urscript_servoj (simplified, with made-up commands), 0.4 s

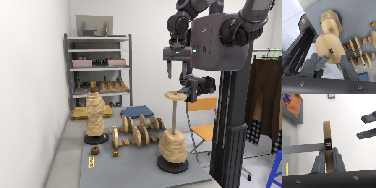R joints -11 20 -85 117 59 5 -100, 296 102 368, 90 44 -1, 1 0 100, 15. L joints -25 137 35 131 -48 40 -132, 349 163 468, -13 -20 -97, 84 -55 0, 49. Torso joints 931. Base. Camera 736 898 580, -28 -93 -23, -96 29 0
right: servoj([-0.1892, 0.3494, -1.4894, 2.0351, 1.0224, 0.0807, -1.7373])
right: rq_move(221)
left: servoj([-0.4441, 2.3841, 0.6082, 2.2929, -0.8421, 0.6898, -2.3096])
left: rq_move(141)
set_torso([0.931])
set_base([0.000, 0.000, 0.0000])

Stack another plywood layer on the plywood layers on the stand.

right: servoj([-0.1915, 0.3318, -1.4553, 1.8288, 1.0101, 0.1739, -1.5709])
right: rq_move(254)
left: servoj([-0.4424, 2.3840, 0.6087, 2.2925, -0.8429, 0.6921, -2.3097])
set_base([0.000, 0.000, 0.0002])
